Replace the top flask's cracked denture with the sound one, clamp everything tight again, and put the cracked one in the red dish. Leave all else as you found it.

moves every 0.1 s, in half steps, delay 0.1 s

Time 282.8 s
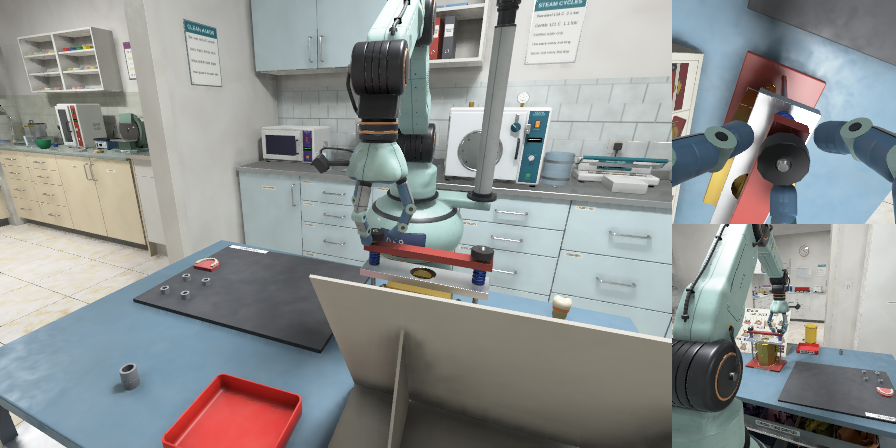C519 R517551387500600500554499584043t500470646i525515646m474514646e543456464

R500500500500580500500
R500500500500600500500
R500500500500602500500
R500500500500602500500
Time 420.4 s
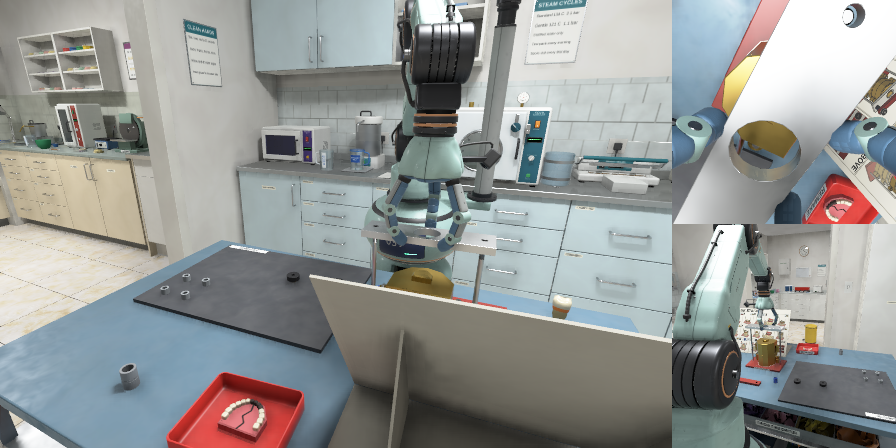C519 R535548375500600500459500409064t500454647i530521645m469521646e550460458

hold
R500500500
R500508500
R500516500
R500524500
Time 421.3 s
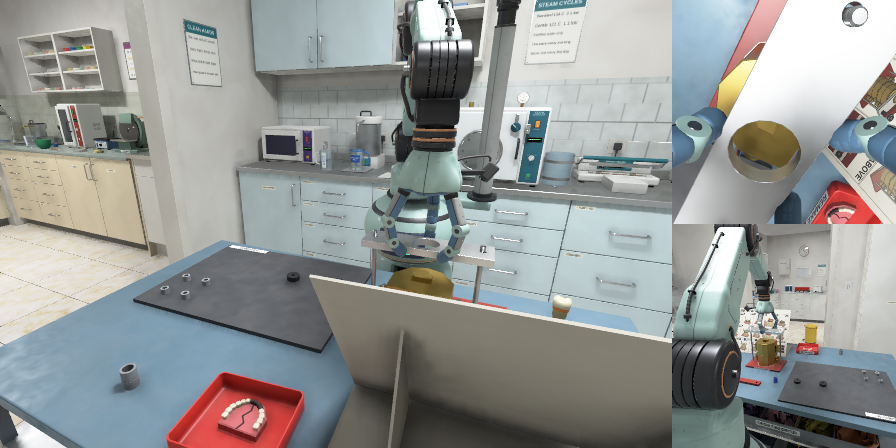C519 R535553375500600500459500409063t500454646i530520645m470521645e550461456

R498506502
R496506502
R498506500m502491499
R500498496
R502498496
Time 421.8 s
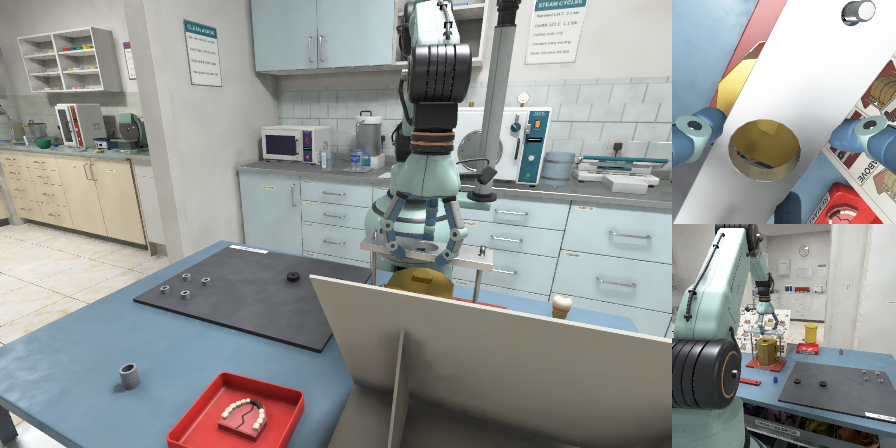C519 R535554375500600500459500409064t500453647i530520646m470520645e550462456

R504498498
R504498500
R504498502
R504498504
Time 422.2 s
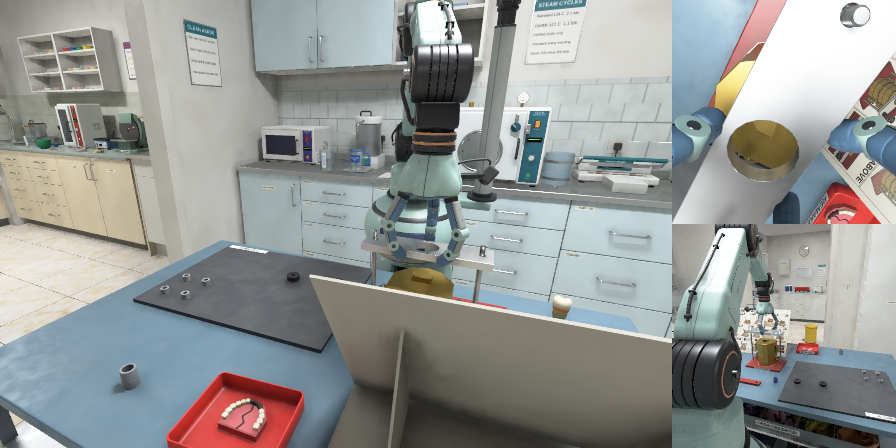C519 R535554375500600500459500409064t500453647i530520646m469520646e550462456

R502498504
R500498504
R498498504
R496498502
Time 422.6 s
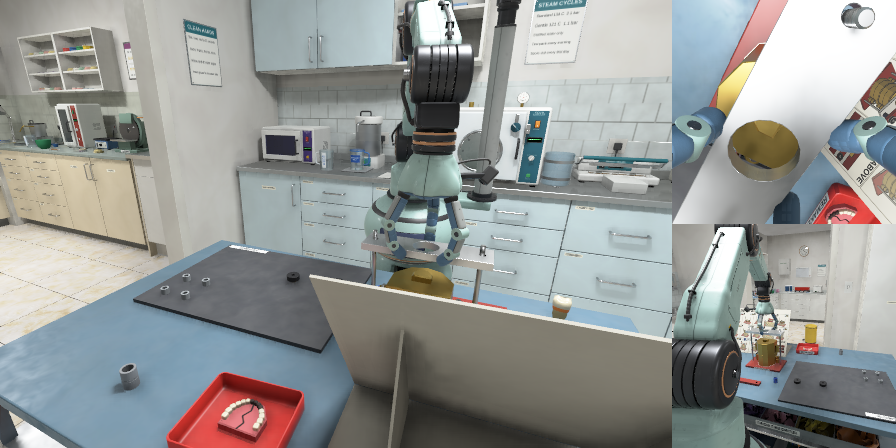C519 R535554375500600500459500409064t500453647i530520646m469520646e550461457

hold
R500498500
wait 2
R500518500
R500534500i499492499m502492499
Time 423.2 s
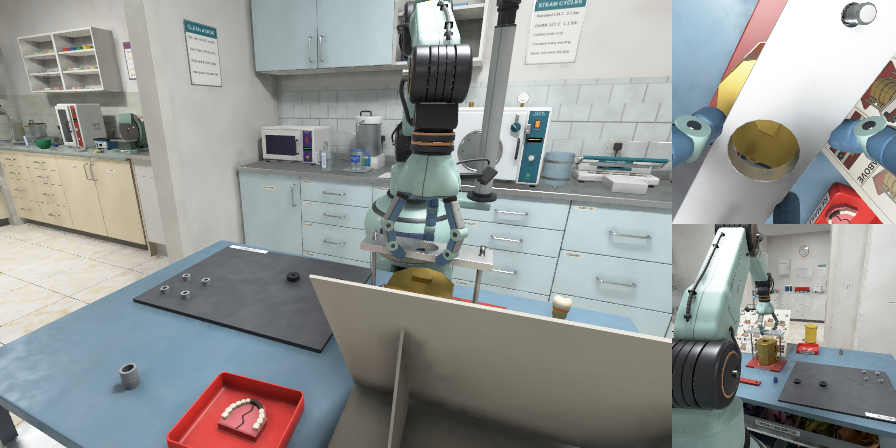C519 R535554375500600500459500409064t500453647i530520646m469520646e550461456

R500540500
R500536498
R500530500
R500522502
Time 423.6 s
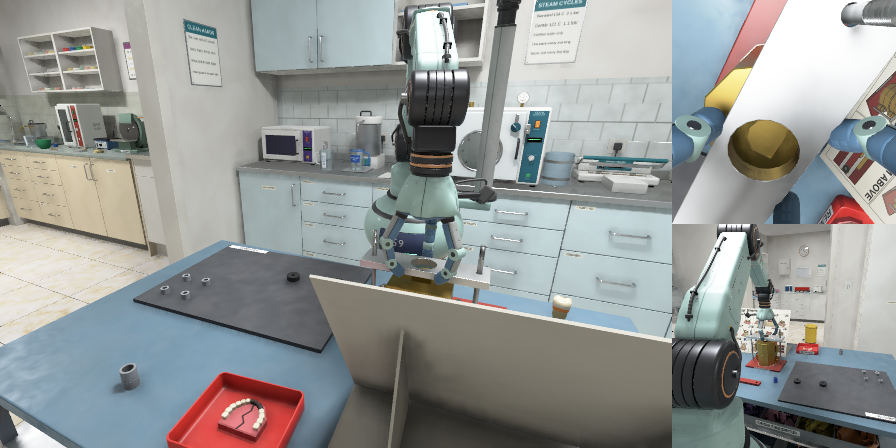C519 R535564375500600500459500409064t500453647i530520646m469520646e549465453

R500510502
R500502500t500510499i498495499m502495499
Rt500503500i500498500m500498500
R500502500500498502500t500499500i501500500m499501500
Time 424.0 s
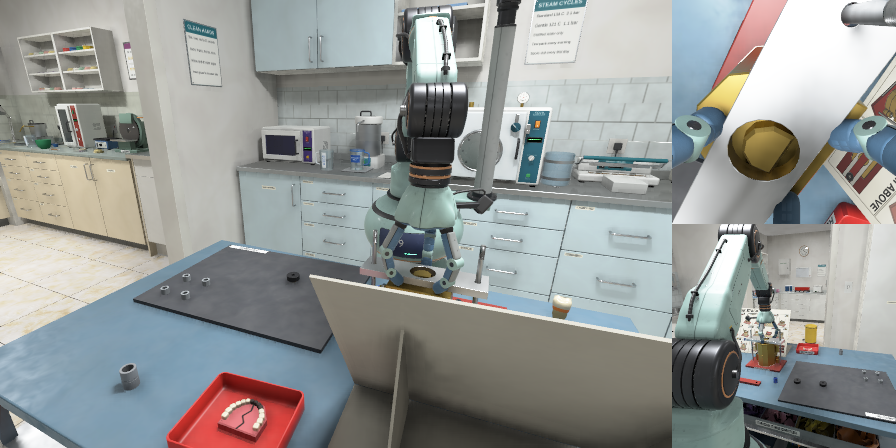C519 R535566375500600500459500409064t500453647i530520646m469520646e549465453

Rt500497500i503501500m497501500
Rt500495500i505502500m495502500
Rt500492500i515506500m487505500
Rt500491500i517506500m487505500
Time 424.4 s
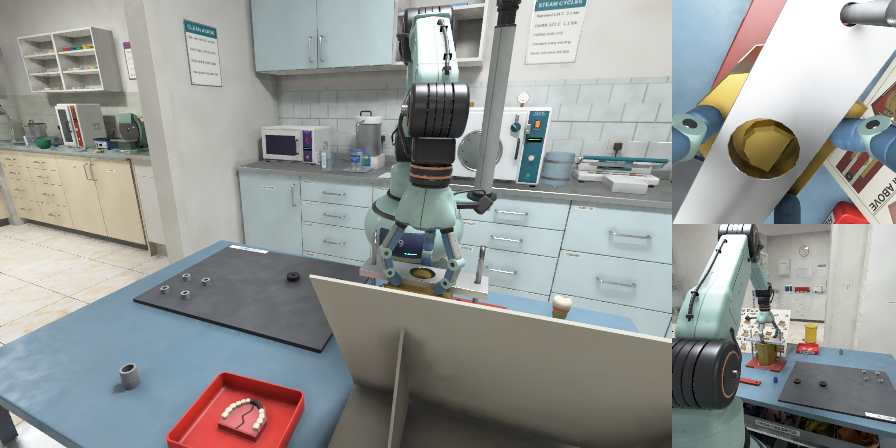C519 R535566375499600500459500409071t500450647i533522646m466522646e549465453

Rt500493500i516506501m491503501
R502492500t500498500i512504500
R502468500500502500500t500501500i501500500m500499500
R504446508500506500500t500507500i490495500m507496500
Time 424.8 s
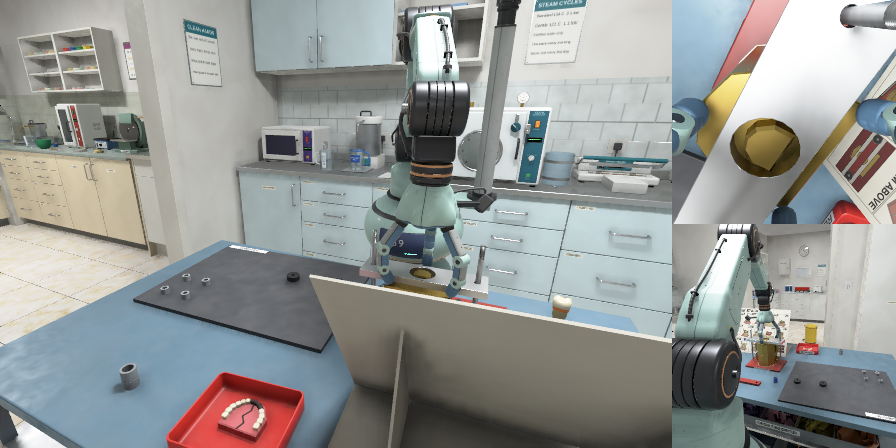C519 R535563375499600500459499409095t500442647i550528646m455526647e550464454

R509434530500510500500t500504500i497499501m502499500
R512438551500512500500t500512500i490495501m510494500
R513460573500514498500t500511500i489494500m510494500
R508492586502514498500t500511500i490494500m510494500
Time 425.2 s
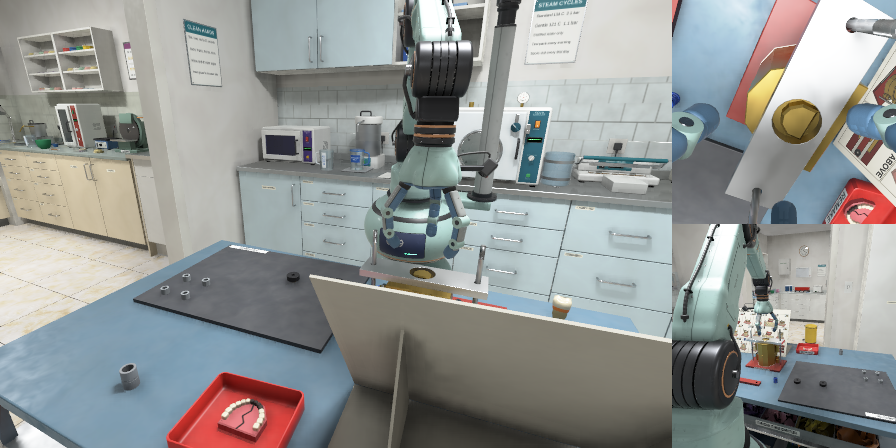C519 R537551383499600499452499412078t500451647i542524647m462522647e551456462

R500524590502514500500t500512500i489494500m511494500
R493548584502516500500t500512500i489494500m511494500
R485564577502516500500t500512500i489494500m510494500
R479574569500516500500t500512500i490494500m505497500
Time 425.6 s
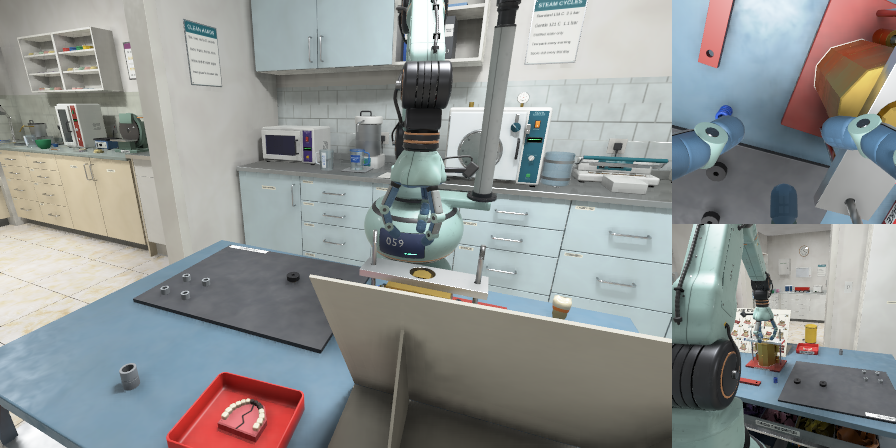C519 R537558403499600500442499418048t500466647i528516647m475515647e552447474

R477578563500516500500t500505500i495497500m504498500
R474582557502516500500t500505500i497498500
R472586551502516500500t500503499i495497498m506497498
R472584545500514500500t500502500i499499500m501500500
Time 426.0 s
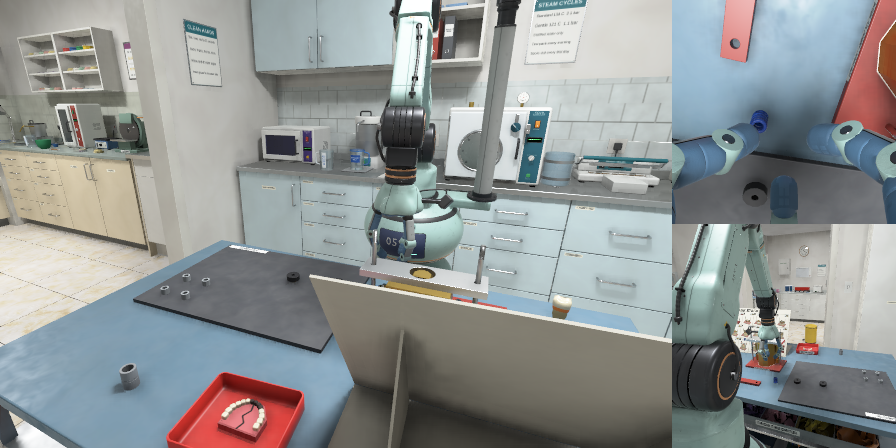C519 R530578418500600500432500427031t500476647i520512647m480512647e547449472

R475570535500512500500
R481552523500510500500
R492524510
Rm499500500
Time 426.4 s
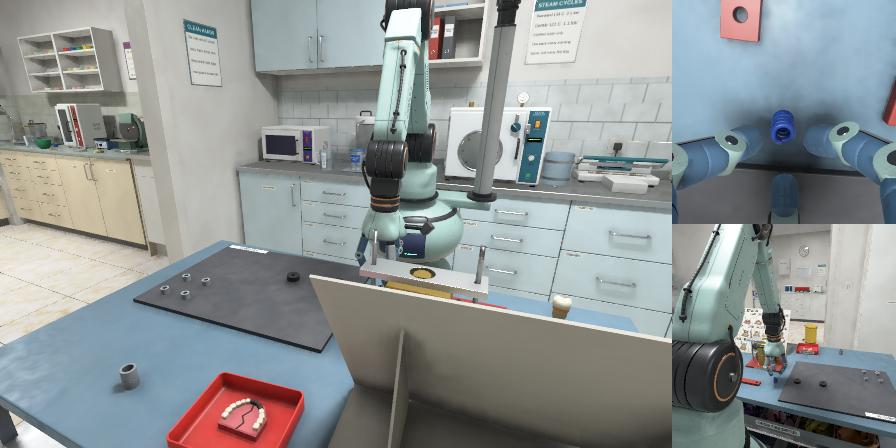C519 R526589423500600500427500432030t500476647i520511647m480512647e543453468

hold
R500500500
R500508500
R500528500
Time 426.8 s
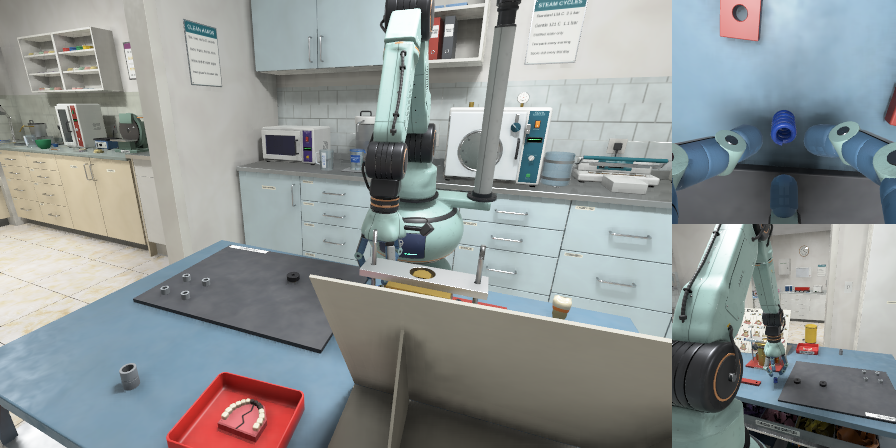C519 R526590423500600500427500432031t500476647i520511647m480512647e543454467

R502544500500498502500
R502544500
R500532500500500500500
R500514500
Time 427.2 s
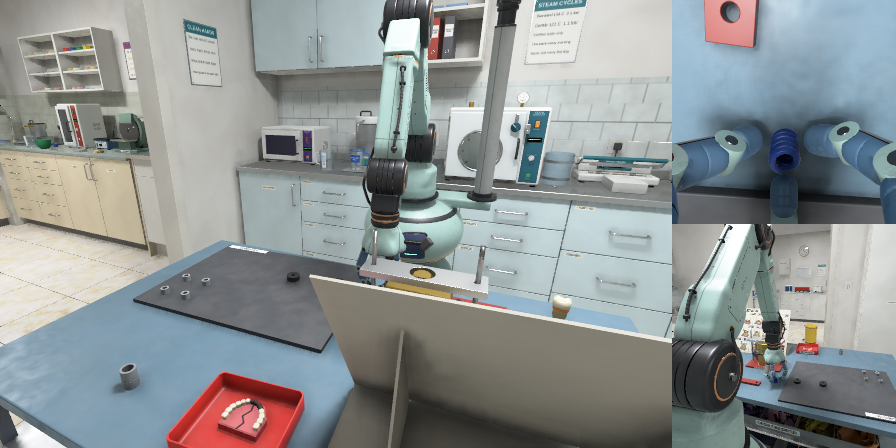C519 R527598423499600501427500431031t500476647i520511647m480512647e541458463

hold
R500500500
Rt500510500i491495500m508495500
Rt500503499i496498499m503498499
Rt500502500i497499500m502499500
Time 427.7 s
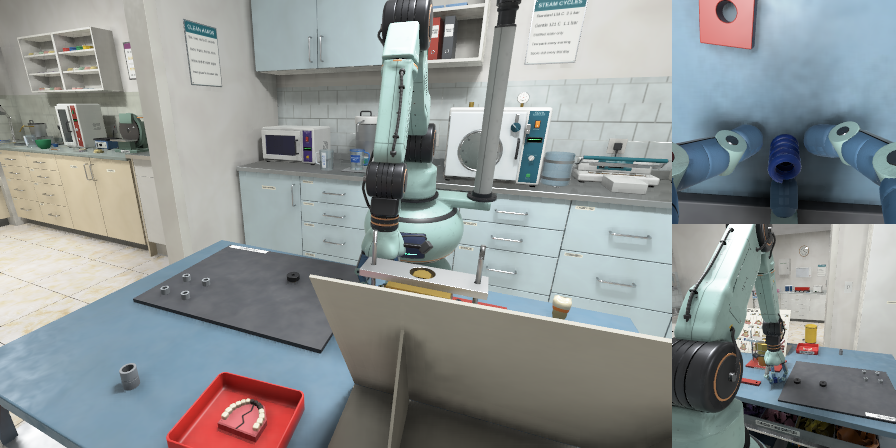C519 R526599423499600500427500431028t500478647i519511647m481511647e541459461

Rt500505500i495497500m505497500
Rt500504500i496498500m504498500
Rt500505500i495497500m505497500
Rt500502499i497498498m503498498
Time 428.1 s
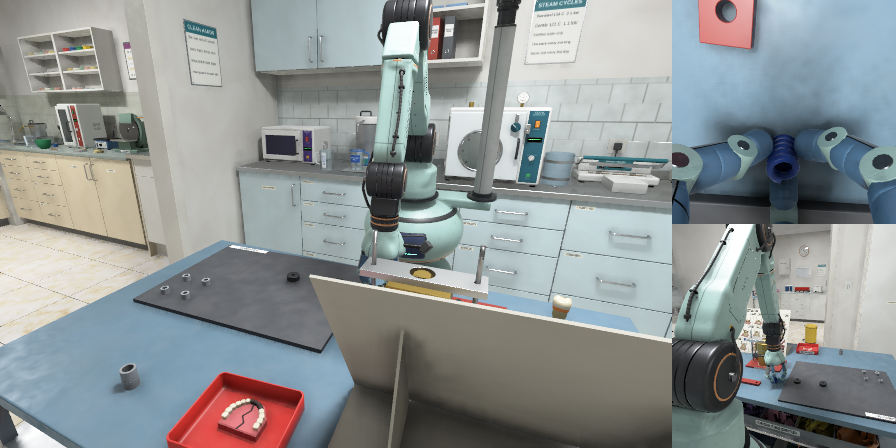C519 R526599423499600500427500431016t500484647i514508647m485508647e541459461

Rt500505497i493496496m507496496
Rt500507496i491495494m509495494
Rm508495496
Ri492495496
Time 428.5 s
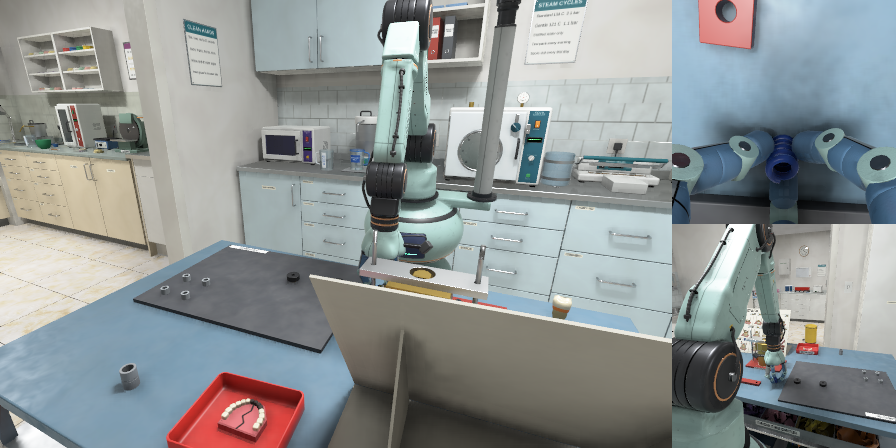C519 R526599423499600500427500431014t500484646i512507647m487508646e541459461

hold
hold
R500484500
R500466498
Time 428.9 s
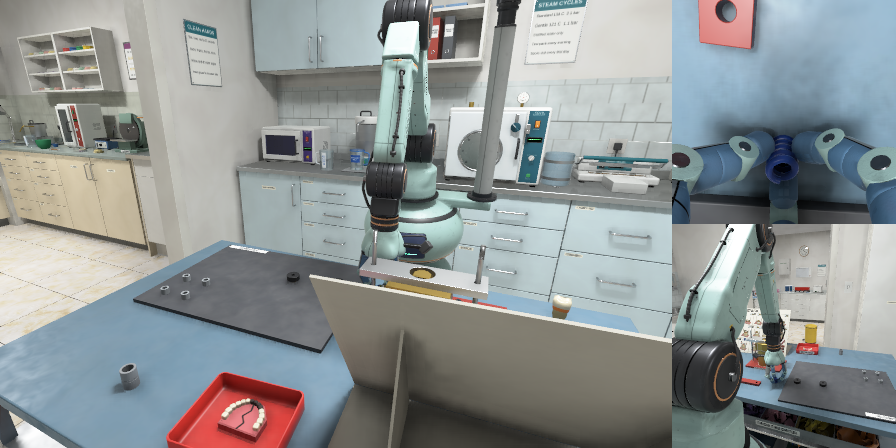C519 R526599423499600501427500431014t500485646i512507646m486508646e541458462

R498444494500498500500
R496428488
R495416478
R493408470
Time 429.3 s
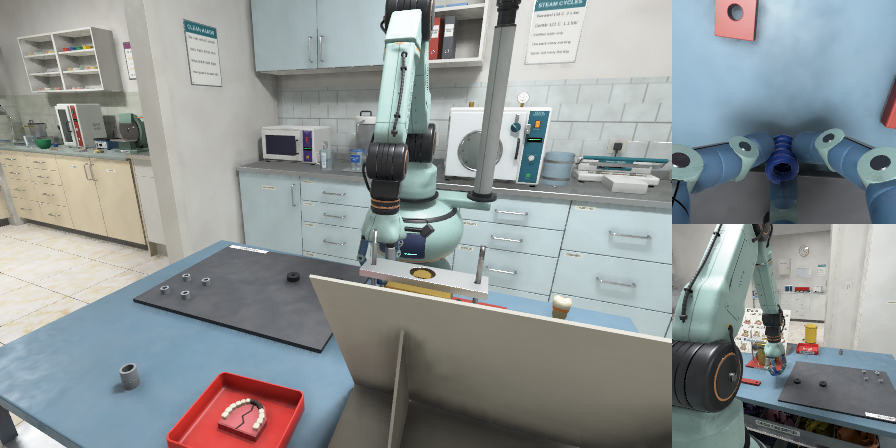C519 R526588422499600500428500431014t500485646i512507647m486508646e543453468

R490408462
R488412457500498500500
R488414451
R488416447
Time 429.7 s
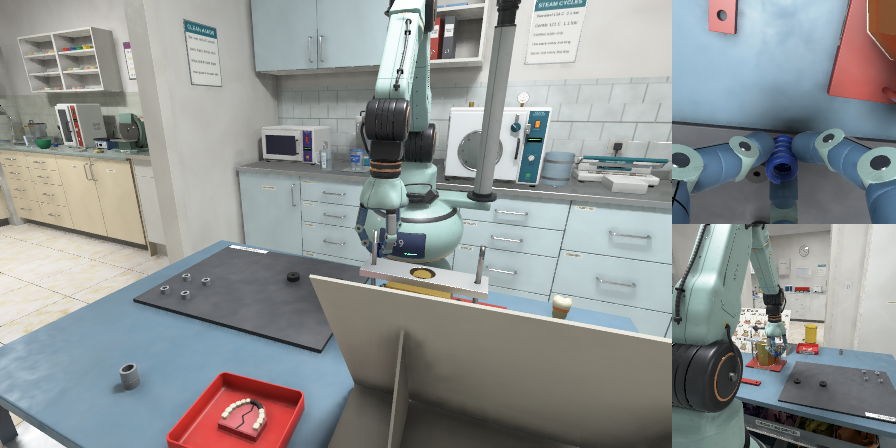C519 R524568413499600500428499430014t500485646i512507647m486508646e546447476

R486422443
R482424439
R483428435500498500500
R483434435
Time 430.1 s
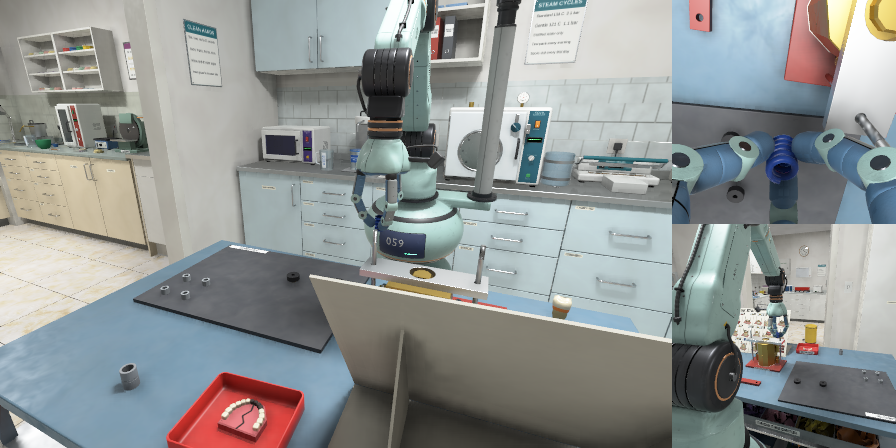C519 R521549401499600500428499430014t500485646i512507647m486508646e547447475

R484444439
R486460449
R491480472
hold
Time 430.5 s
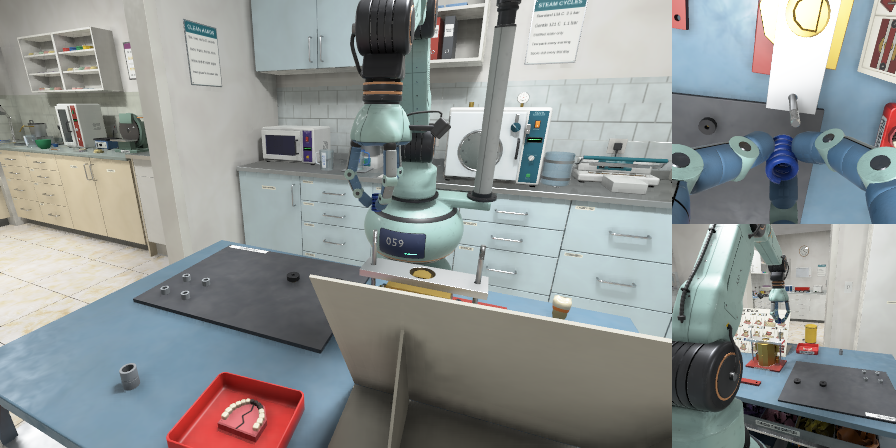C519 R517536387499600500429500430014t500485646i512507647m486508646e545453468

R500500500
Ri493494496
R500504500
R500520498
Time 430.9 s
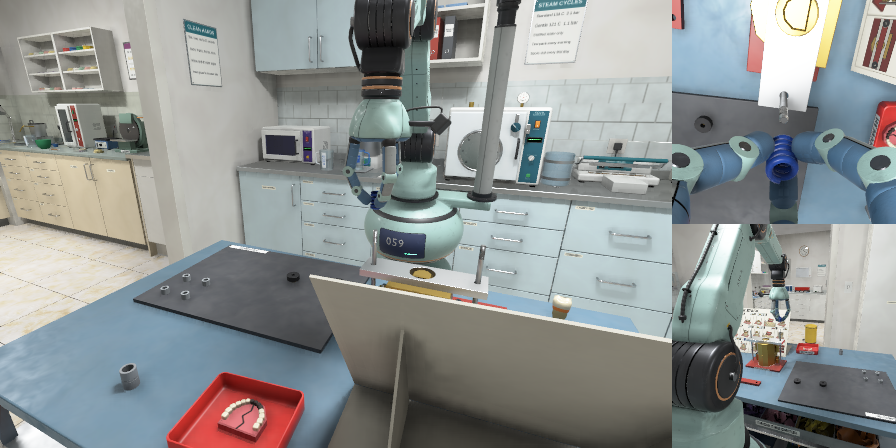C519 R517536387499600500429500430014t500485646i512507647m486508646e545453468

R500536498
R500538498
R500532498
R500528500
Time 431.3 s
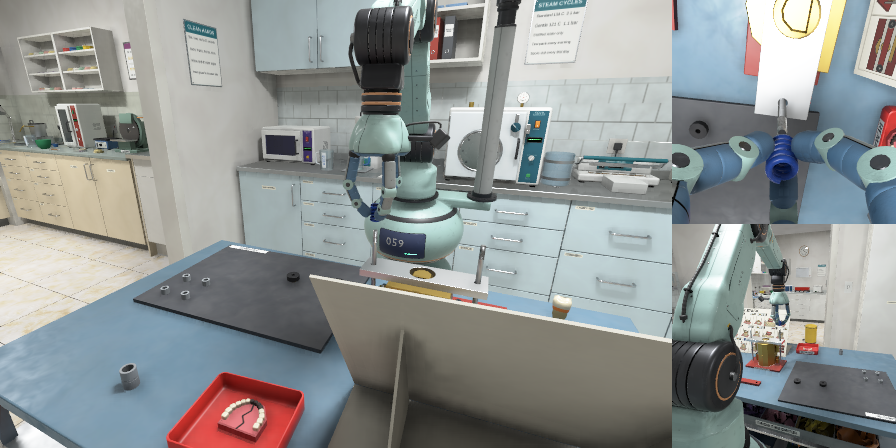C519 R517542386499600500429500430014t500484646i513507647m487508646e544454466

R502524500
R500532500
R500546500
R500554500
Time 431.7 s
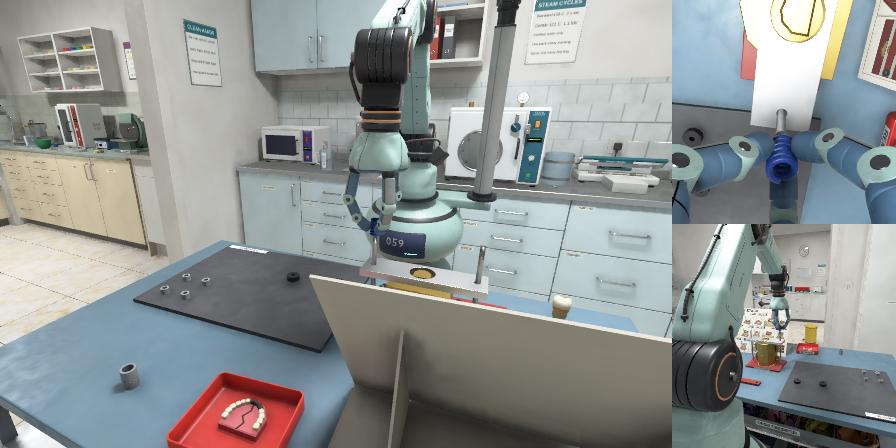C519 R518549386499600500429499430014t500484646i513507647m487508646e544456464

R500552500
R500538500
R500526500
R500512500
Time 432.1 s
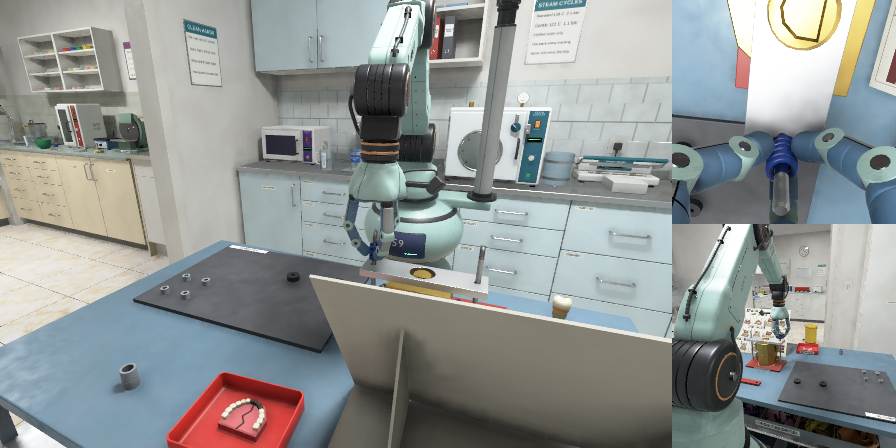C519 R518559386499600500429500430014t500484646i513507647m487508646e543459461

R500504500500498500500t500505498i495496497m505496497
R500500500t500502499i498499499m502499499
Rt500499500i501501500m499501500
Rt500497500i503502500m497502500
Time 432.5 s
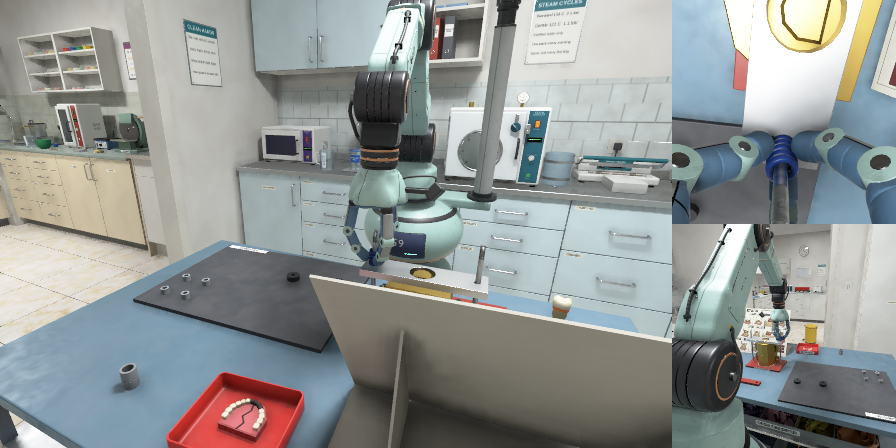C519 R518561386499600500430500429015t500484646i513507647m486508647e542459461

Rt500495500i504502500m496502500
Rt500492500i507504500m494503500
Rt500495500
Rt500498500i504502500m497502500
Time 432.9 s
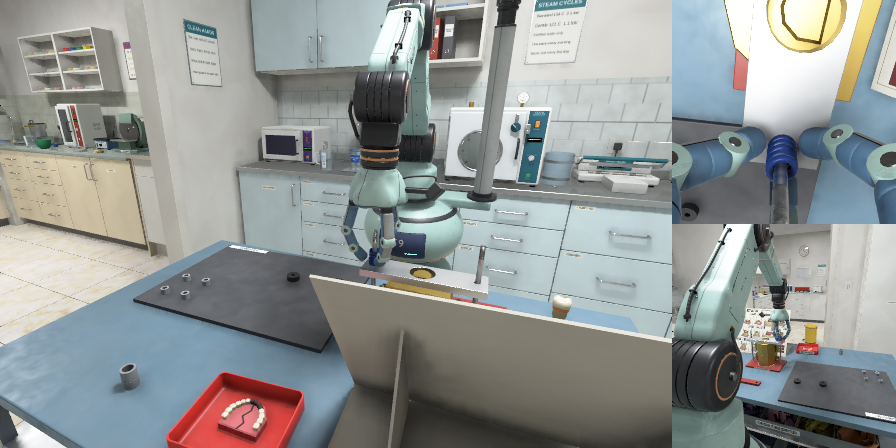C519 R518561386499600500430500429029t500476646i519511647m481511647e542459461

R500490500i501501500m499501500
R500468500
R500448500
R500438500
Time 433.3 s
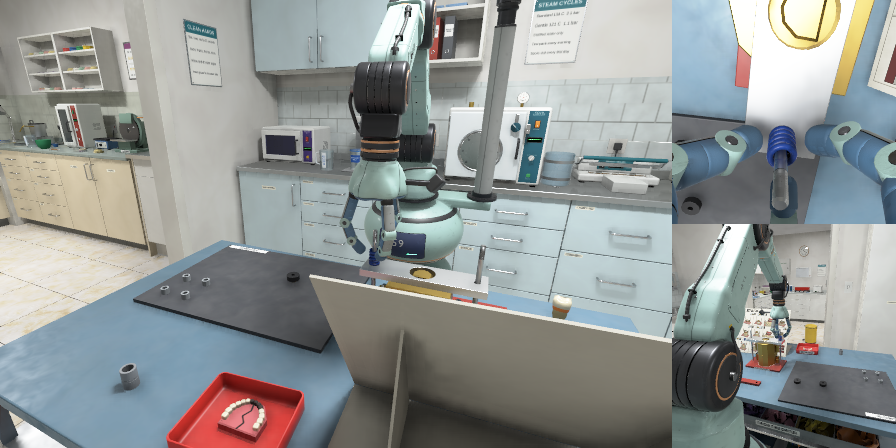C519 R517556386499600500430499429031t500477646i520512647m480512647e543458462

R506440500500498500500
R520446499500494500500
R544460498502490500500
R576472495502488500500
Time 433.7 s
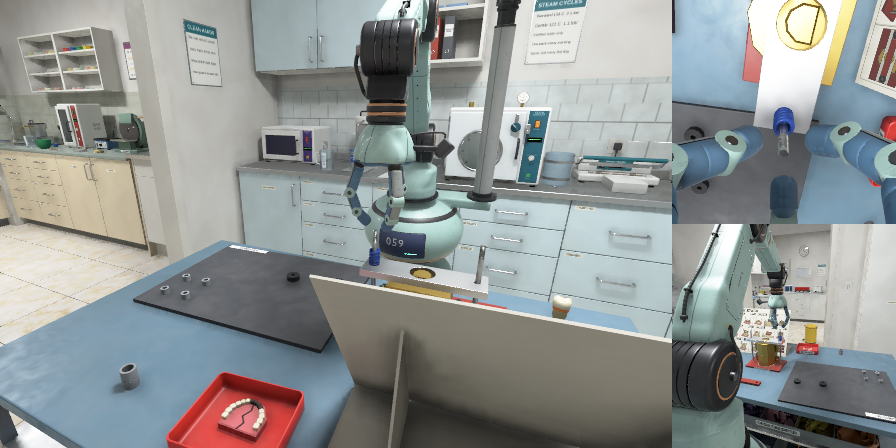C519 R522543386499600500433499426031t500477646i520512647m480512647e546453466

R598488494500486500500
R608504494500482500500
R606520494500482498500
R602532492500482498500
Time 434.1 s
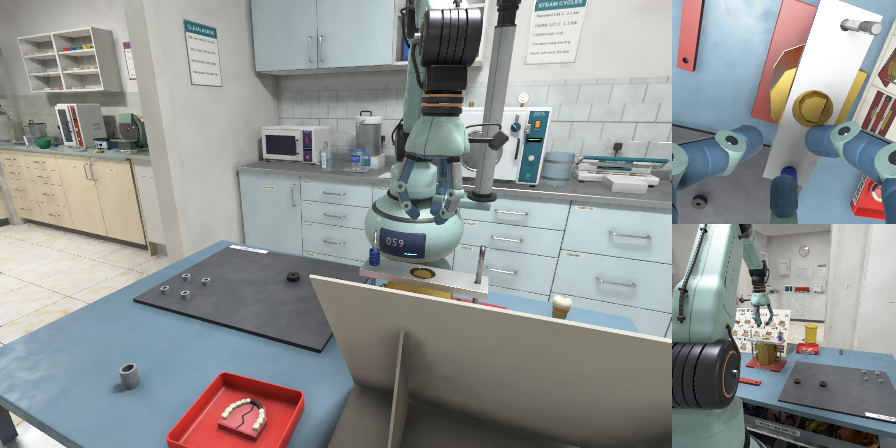C519 R545543385499600500443499418031t500477646i520512647m480512647e555451467

R598542494500484498500
R596552494500484498500
R592560494500482500500
R590566494500482500500
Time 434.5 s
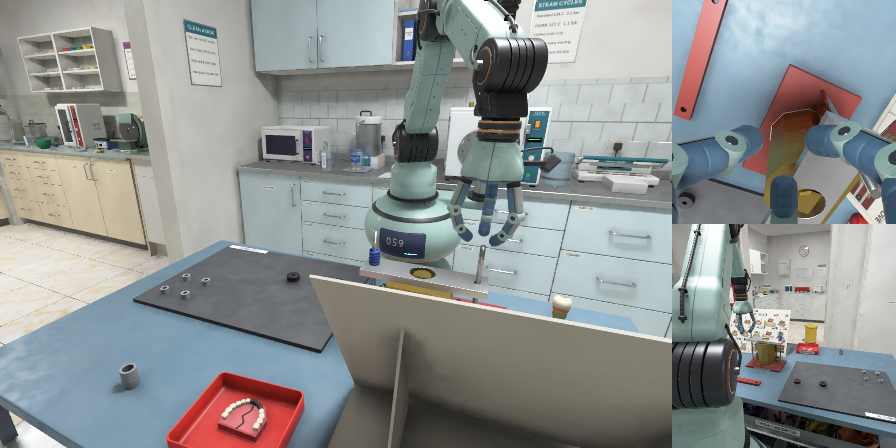C519 R564553384499600500452500412031t500477646i520512647m480512647e561453464

R584572495500482498500
R578578495500482498500
R574584495498482498500
R568588495498482498500
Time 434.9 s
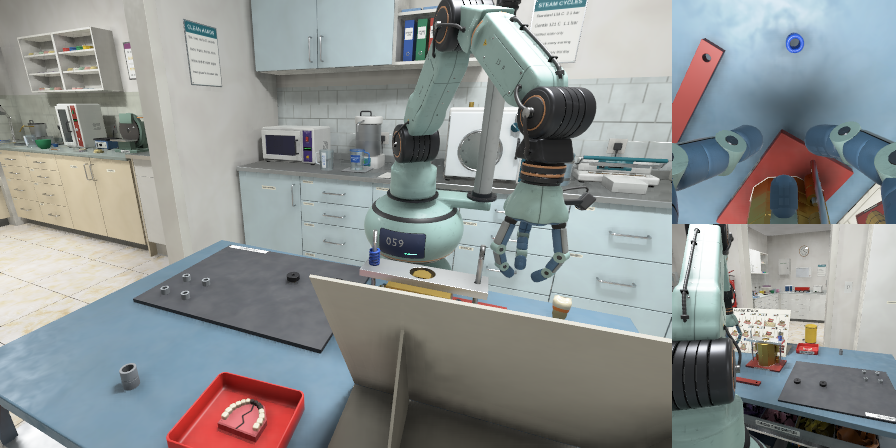C519 R582569383499600501465500406031t500477646i520512647m480512647e569459457

R556586496500484500500
R538578498500486500500
R522560499498490498500
R510530500
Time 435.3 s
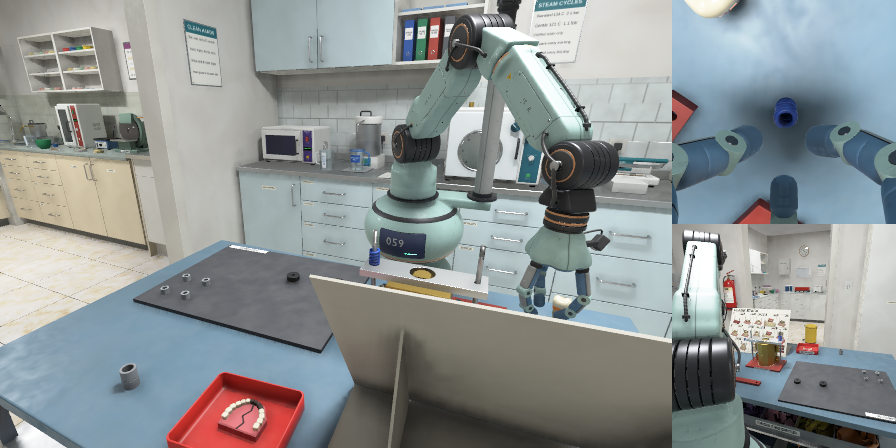C519 R593587383499600501476500403031t500477646i520512647m480512647e576469449

R502506500
R500500500500500500500
hold
R500508500
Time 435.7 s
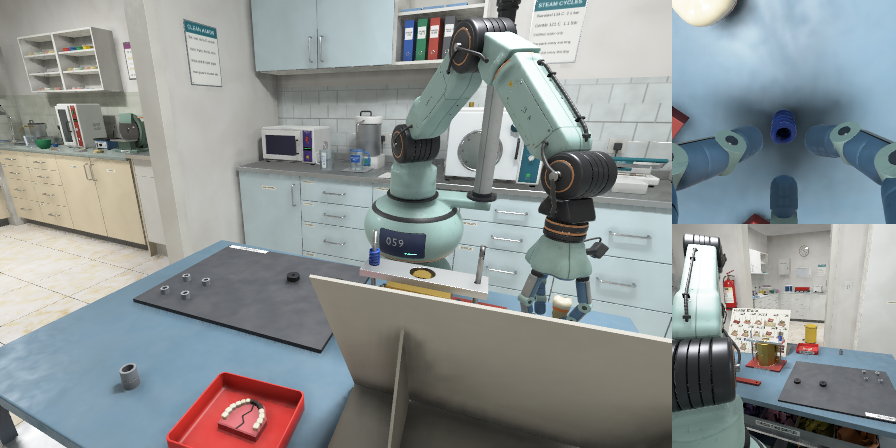C519 R594590383499600500477500403031t500477646i520512647m480512647e577471448

R500528500
R500544500
R500546500
R500532500
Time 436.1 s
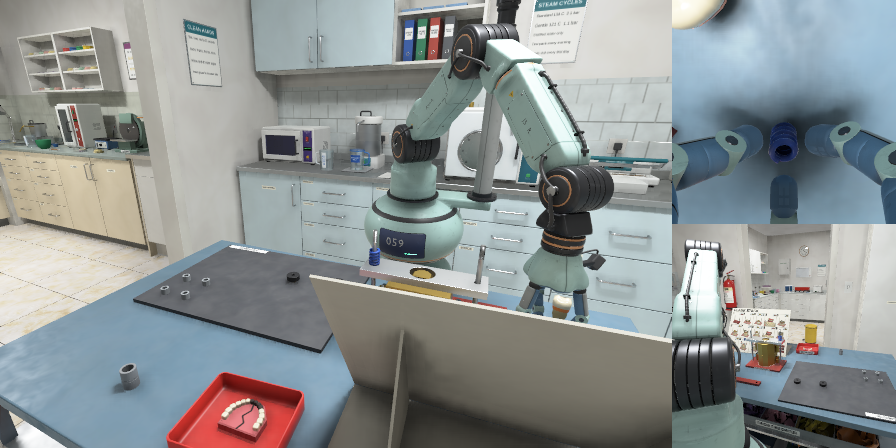C519 R594596383499600500477500403031t500477646i520512647m480512647e577474446

R500514500
R498504500500498500500
Rt500503500i497498500m503498500
Rt500507500i494497500m506497500
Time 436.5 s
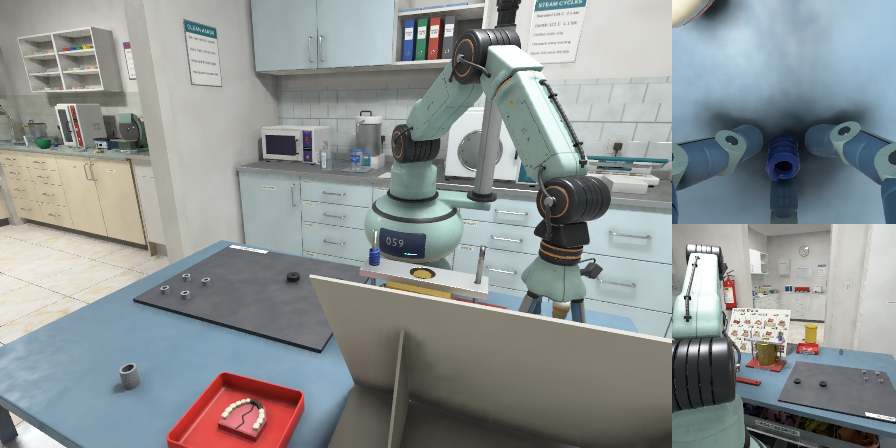C519 R594599383499600500478500403031t500477646i520512647m480512647e578477444

Rt500504499i495497498m505497498
Rt500505500i495497500m504497500
Rt500504500i496498500m504498500
hold
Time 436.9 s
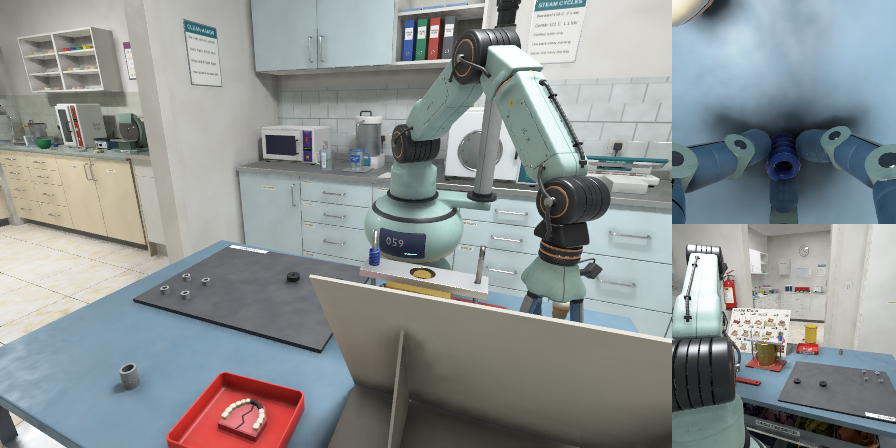C519 R594600383499600500478500403018t500483646i515509646m485508646e578477444

Rt500499500i500499500m501499500
Rt500503499i496497498m504498498
Rt500506497i492495496m508495496
Rt500507497
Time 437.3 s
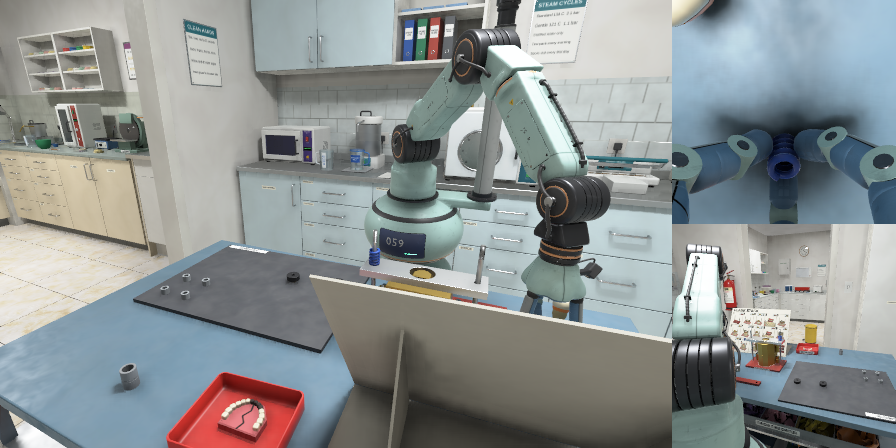C519 R594599383499600500478500403016t500484647i514508647m486508646e578477444

Ri492496496
Rm507496496
hold
hold
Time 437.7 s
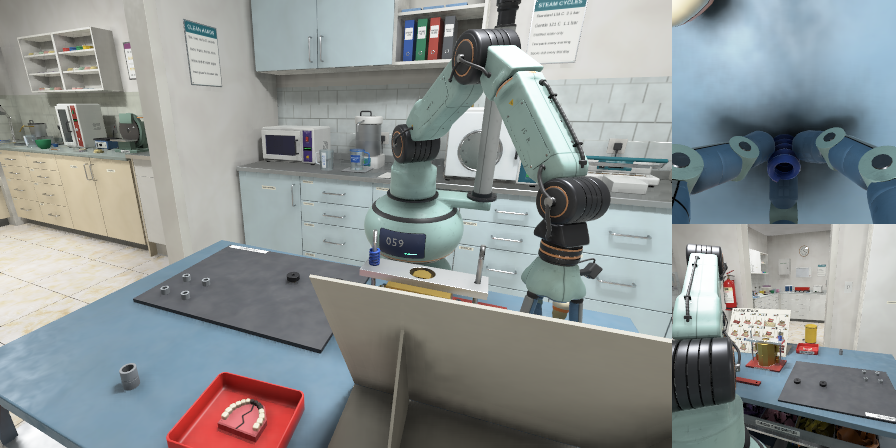C519 R594600383499600500478500403014t500485646i513507646m487507646e578477444

R500484500
R500466500500502500500
R494442500500504500500
R486422495500508500500
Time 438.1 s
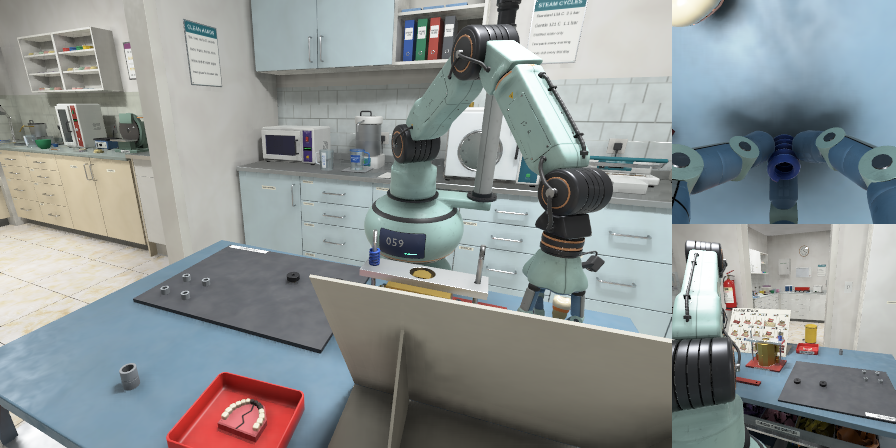C519 R593592383499600500476500403014t500485646i513507646m487508646e577473447

R474410491500510500500
R464408489500510500500
R457410486500512500500
R453412486500512500500
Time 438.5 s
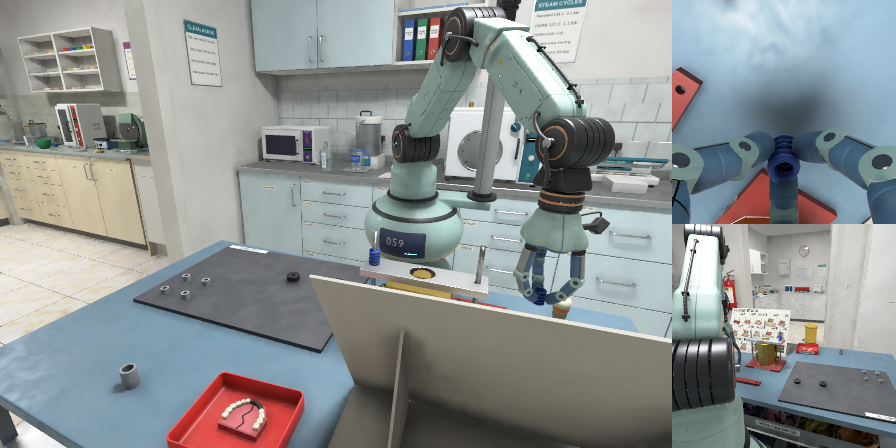C519 R587575380499600500470499405014t500485646i513507646m487508646e573465452

R449412482502510500500
R445416482502510500500
R441420480500512500500
R437424479500512502500
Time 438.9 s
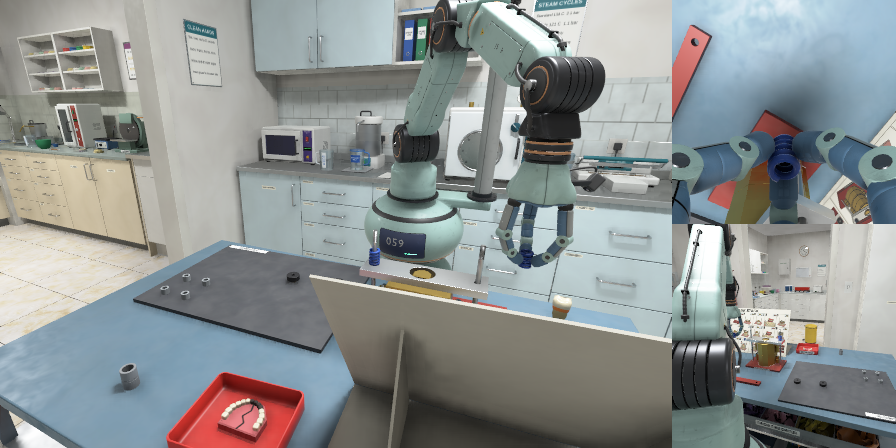C519 R576556376500600500462500408014t500485646i513507646m487508646e567460457

R433426477502510502500
R431432477502510500500
R437446479500510500500
R449462482500508502500
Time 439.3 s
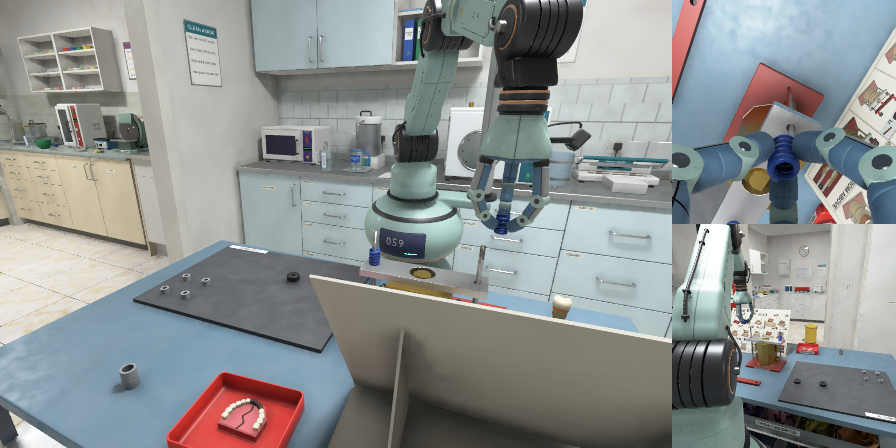C519 R561540371500600500454500411014t500485646i513507646m487508646e561459457

R472480491
hold
R500500500
hold
R500504500
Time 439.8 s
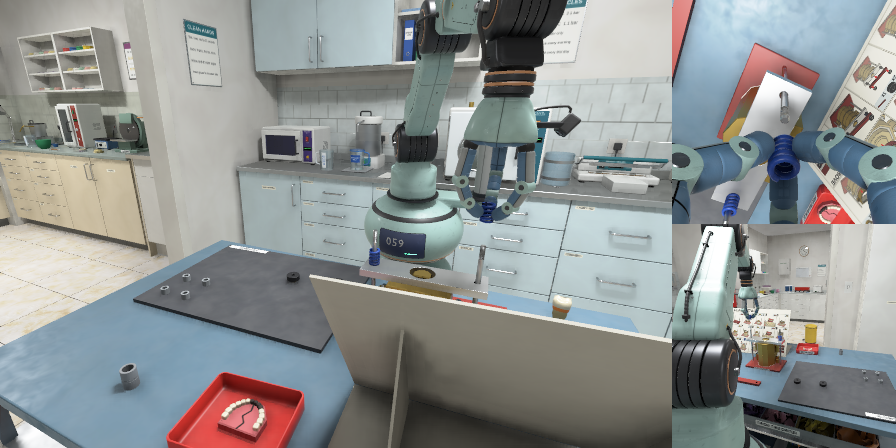C519 R556536370499600501452500412014t500485646i513507646m487508646e559461456

R500520498
R500536498
R498540500
R498534500
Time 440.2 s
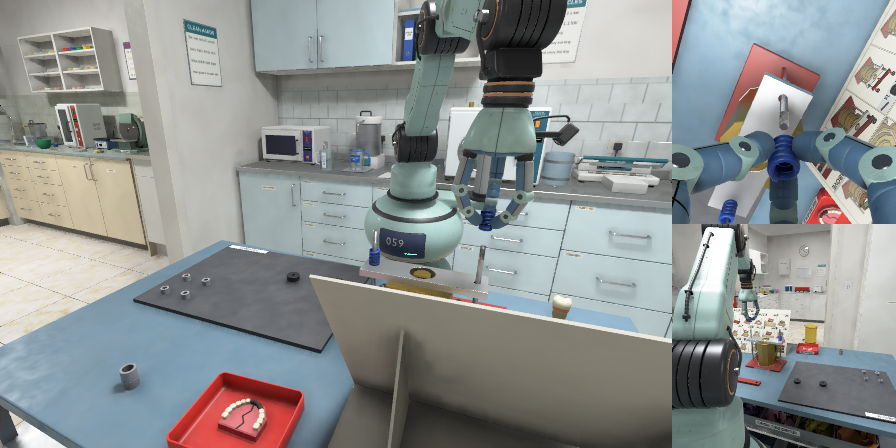C519 R556540369499600501452500412014t500485646i513507646m487508646e559461455

R500528500
R500524500i492497496m506495496
R500532500
R500546500
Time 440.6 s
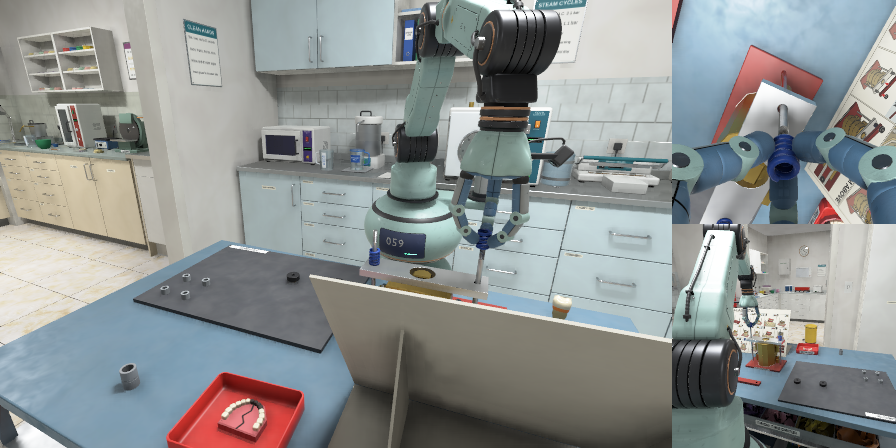C519 R556547369499600501452500412014t500485646i513507646m486507646e559463454

R500552498
R498554500
R498548500
R500532498i496497498m506499498
